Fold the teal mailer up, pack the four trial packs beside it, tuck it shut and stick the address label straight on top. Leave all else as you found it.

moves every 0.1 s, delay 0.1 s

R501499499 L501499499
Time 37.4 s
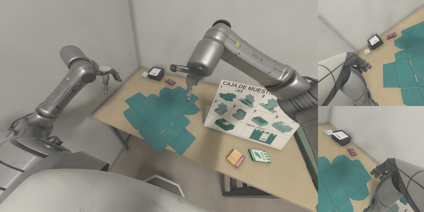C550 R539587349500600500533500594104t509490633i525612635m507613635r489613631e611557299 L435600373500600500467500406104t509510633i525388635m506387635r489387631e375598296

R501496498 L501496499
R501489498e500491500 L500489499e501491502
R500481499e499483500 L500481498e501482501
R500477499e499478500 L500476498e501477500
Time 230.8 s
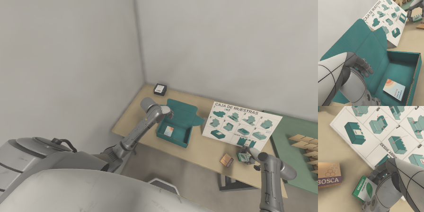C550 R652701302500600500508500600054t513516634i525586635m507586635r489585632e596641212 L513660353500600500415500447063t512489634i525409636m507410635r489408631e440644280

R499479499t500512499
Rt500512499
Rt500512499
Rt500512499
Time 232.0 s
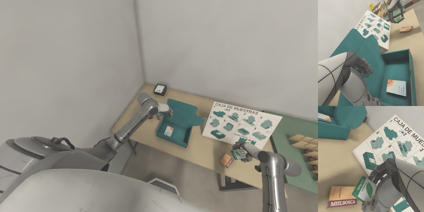C550 R626682303501600500479500598054t513516634i525586635m507586635r489585632e592642204 L511656357503600506402504479063t512489634i525409636m507410635r489408631e429638292

R444495517500482501500t500512498e494503512 L494493506503519499500
R444495517500483501500t500512498e494503515 L493493506503518498500
R444495517500483501500t500512499e495503518 L493493506503518498500
R444496517500482501500t500512499e495503520 L493493506503518499500
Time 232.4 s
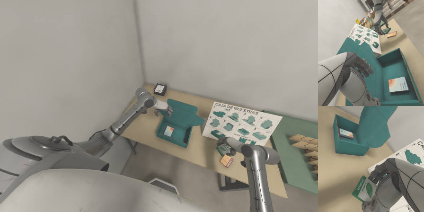C550 R603680310501600500455500589054t513516634i525586635m507586636r489585632e589643209 L508654360507599510400506507063t512489634i525409636m507410635r489408631e424633300

R445496518500482501500t500512499i499494500e494503523 L494493506503518499500
R445496519500483501500t500512499e494502526 L494493506503518498500
R446496519500483501500t500512499e494501529 L494493506503518498500
R448497523500482501500t500512498e494499535 L494493506503519499500
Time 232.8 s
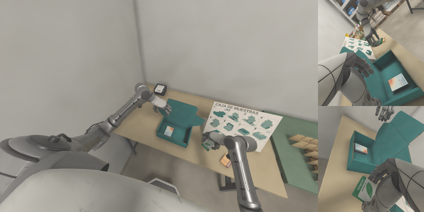C550 R580679318501600500434501575054t513516634i525586636m507586636r489585632e586644219 L506651362512599512406507534063t512489634i525409636m507410635r489408631e421627308

R451498527500481501500t500512498e495496541 L494493506503519499500
R452499530500481500500t500512498e497493545 L495493506503518499500
R453500532501481500500t500512499e506488547 L495493506503518499500
R454501532501484501500t500512499e505486548 L495493506503518499500
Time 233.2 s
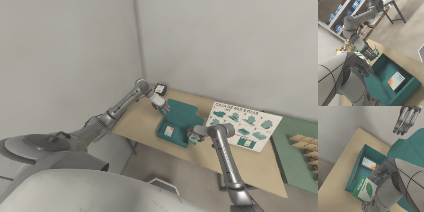C550 R558679330501600499416501554054t513516634i524586636m507586636r489585632e586641237 L504649365517598513419506558063t512489634i525409636m507410635r489408631e421621315

R456505529501488501500t500512499e504485545 L495493506503518499500
R467522521501493501500t500512498e501489531 L494493506503518500500
R482539511501497501500t500512498e503492519 L494492506503518500500
R494546503t500512498e500497509 L495492505503518499500
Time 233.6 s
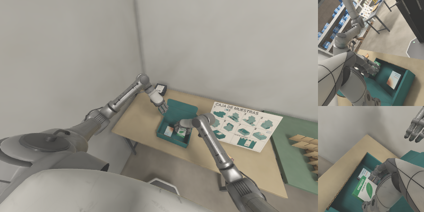C550 R542685341501600499408501540054t513516634i524586636m507586636r489585632e587636250 L502646368522597512438504578063t512489634i525409636m507410635r489408631e422615322

R500543500501500501500t500512499e496499504 L496493505503517499500e505483517
R501533498t500512499e499499504 L498495503502511500500e503487513
R501522498t500509499i500495499m500497499e506496505
R502511499t500503500i500498500m500499500r500499500e506496504
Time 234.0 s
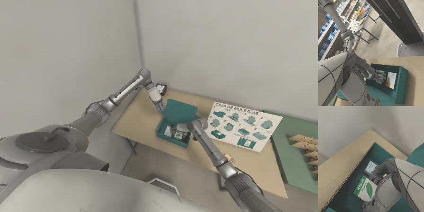C550 R541702342500600499408500539054t513516634i524586636m507586636r489585632e587636252 L500644370525596511455502589063t512489634i525409636m507410635r489408631e423610326

Rt500500499i500501500m500501500r500501500
Rt500499500
Ri500501500m500501500r500502500
Ri500501500m500501500
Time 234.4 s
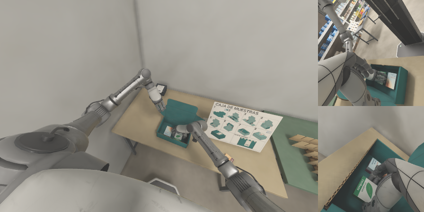C550 R541704342500600500408500539057t513514634i525587636m507587636r489586632e588635252 L500644370525596511455502589063t512489634i525409636m507410635r489408631e423610326

Rt500498500i500503500m500503500r500503500
Rt499494500i500506500m500506500r500506500
Rt499495500i500504500m500505500
hold
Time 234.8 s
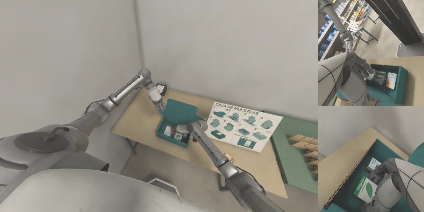C550 R542704342500600500408500539065t512511634i525592636m507591636r489591632e588635252 L500644370525596511455502589063t512489634i525409636m507410635r489408631e423610326

hold
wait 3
R500498499
R500493498
R500485498
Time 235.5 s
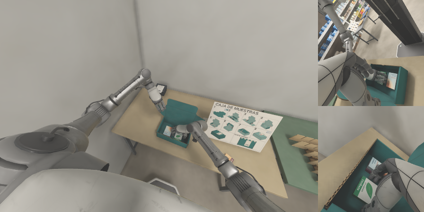C550 R541703342500600500408500539067t512509634i525592636m507593636r489593632e588635252 L500644370525596511455502589063t512489634i525409636m507410635r489408631e423610326

R501470499
R502456498
R505450494500501500500
R513455488500502500500t500499500i500502500m500501500r500502500
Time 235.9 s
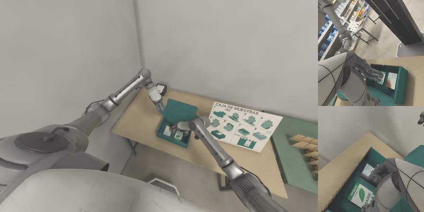C550 R542687341500600501408500540068t512509634i525592636m507593636r489593632e593634250 L500644370525596511455502589063t512489634i525409636m507410635r489408631e423610326

R525471479499504500500t499495500i500505500m500505500r500505500
R535488470499505500500t499494500i500506500m500506500r500506500
R540497465499506501500
R541499465500506501500e521501459
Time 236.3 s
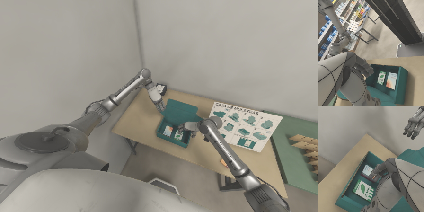C550 R555679330500600501411500546078t511504634i525598636m507598636r489599632e604634238 L500644370525596511455502589063t512489634i525409636m507410635r489408631e423610326

R543501467500507500500e519499460
R544502469499508500500e518496462
R546503472499509500500
R547504474499509500500
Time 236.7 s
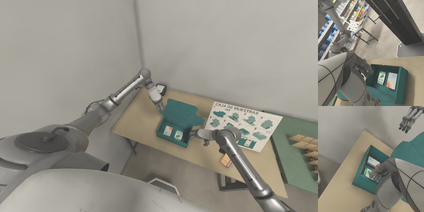C550 R574679318500600501417499556079t511503634i525598636m507599636r489599632e611633220 L500644371525596511455502589063t512489634i525409636m507410635r489408631e423610327

R547504476499509500500
R547504477500509499500
R547504477500509499500e511490471
R547506477500509500500e509491474 L499499499
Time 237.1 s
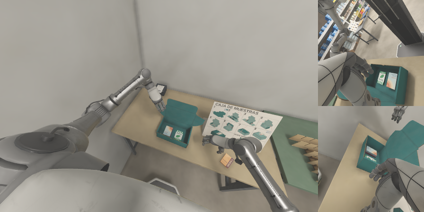C550 R594681308500600500425500567079t511503634i525598636m507599636r489599632e617628206 L500644371525596511455502589063t512489634i525409636m507410635r489408631e422610327

R546511478500508500500e509490478
R545515479499507500500e508490482
R545518480500505499500e507491487
R541519481500504499500
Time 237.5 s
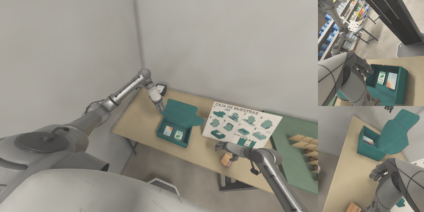C550 R613688299500600500433499574080t511503634i525598636m507599636r489599632e621624197 L500644371525596511455502589063t512489634i525409636m507410635r489408631e422610327

R525511488500503499500
R508503495
hold
hold
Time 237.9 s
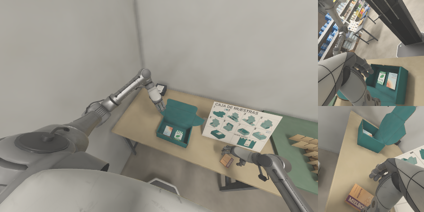C550 R620691296500600500435500576080t511503634i525598636m507599636r489599632e622623195 L500644371525596511455502589063t512489634i525409636m507410635r489408631e422610327

hold
hold
L500499498
L501499498
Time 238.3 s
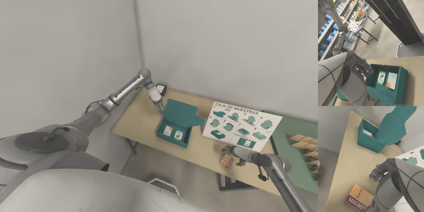C550 R620691296500600500434500576080t511503634i525598636m507599636r489599632e622623195 L500644371525596511455502589063t512489634i525409636m507410635r489408631e422610327

hold
hold
hold
R500517498
R501534497500501500500
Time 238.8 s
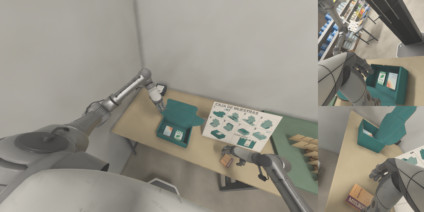C550 R620691296500600500434500576080t511503634i525598636m507599636r489599632e621624196 L500644371525596511455502589063t512489634i525409636m507410635r489408631e423610327

R500534498 L499500499
R499523498
R499511499
hold
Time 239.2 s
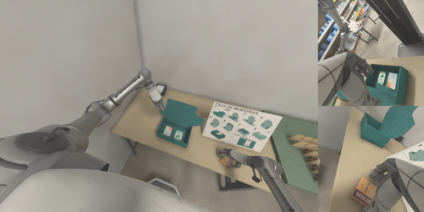C550 R620704296500600500435500576080t511503634i525598636m507599636r489599632e618627198 L500644370525596511455502589063t512489634i525409636m507410635r489408631e422610327

hold
Rt500501500i500499500m500498500r500499500
Rt501505500i500496500m500495500r500495500
Rt501508500i500493500m500492500r500492500
Rt502510500i500490500m500490500r500490500
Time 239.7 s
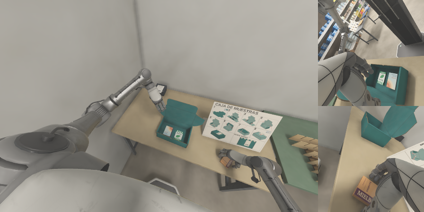C550 R620705296500600500435500576074t511506634i525596636m507596636r489596632e618627198 L500644371525596511455502589063t512489634i525409636m507410635r489408631e423610327

Rt502511500i500489500m500489500r500489500
Rt502510500i500489500m500489500r500489500
Rt501508500i500495500m500495500r500495500
Rt500502500i500500499m500500499r500499500
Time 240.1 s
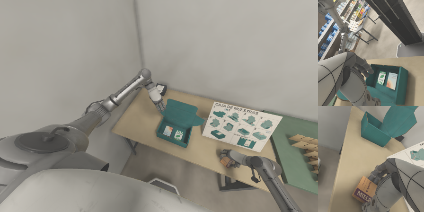C550 R620705296500600500435500576055t513514634i525585636m507584636r489584632e618627198 L500644371525596511455502589063t512489634i525409636m507410635r489408631e423610327

Rt500507499i500499499m500500499r500499500
Rt501512499i500496499m500498499
Rt501512499i500495500
R499494499t501512499i499493500m500495500r500498499
R499487499t501512499
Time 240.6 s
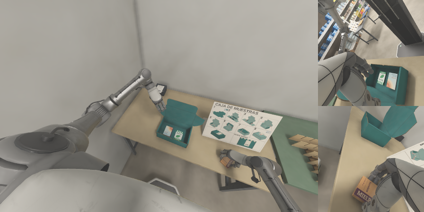C550 R620704296500600500435500576054t513516634i525585635m507586635r489585632e618626198 L500644371525596511455502589063t512489634i525409636m507410635r489408631e423610327

R499477499t501512498m499495499
R499472499t501512499
R499480499t501512499r500499500
Rt500512499m500496499
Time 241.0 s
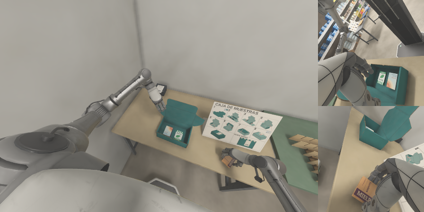C550 R620695296501600500435500576054t513515634i524585636m506585635r489584631e621624195 L500644371525596511455502589063t512489634i525409636m507410635r489408631e423610327

R499499500t500512498i500494499
Rt500512498
Rt500512498
Rt500512499
